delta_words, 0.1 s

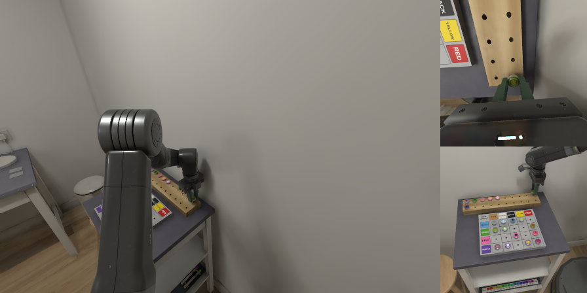R -128 622 621, 0 100 0, 66 0 75, 25. Camera 685, 0 49 87, 100 0 0

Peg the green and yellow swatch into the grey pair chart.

R left 29 up 15 near 12 tipaway 0 close 25
